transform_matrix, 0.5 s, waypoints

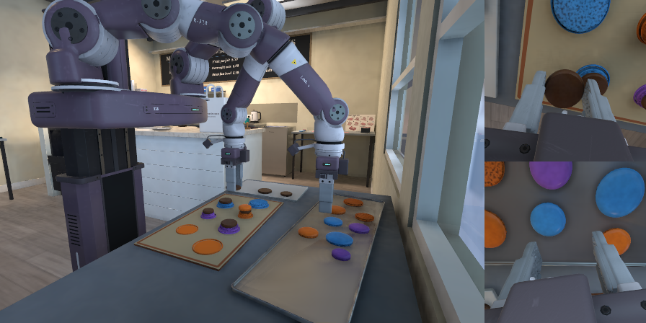R 523 66 64, 1 1 -100, 0 -100 -1, 59. L 239 145 62, 0 0 -100, 0 -100 0, 44. Base. Camera 552 -580 285, -36 91 -18, 93 37 0
right matrix: 1.000 0.001 0.011 0.523 0.001 -1.000 0.005 0.066 0.011 -0.005 -1.000 0.064; gripper: 0.059
left matrix: 1.000 -0.005 -0.001 0.239 -0.005 -1.000 -0.001 0.145 -0.001 0.001 -1.000 0.062; gripper: 0.044
base: 0.000 0.000 0.000

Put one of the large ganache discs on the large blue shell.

right matrix: 1.000 0.001 0.005 0.528 0.001 -1.000 0.005 0.066 0.005 -0.005 -1.000 0.061
left matrix: 1.000 -0.005 -0.006 0.244 -0.005 -1.000 -0.001 0.145 -0.006 0.001 -1.000 0.060; gripper: 0.043
base: 0.076 0.000 0.000
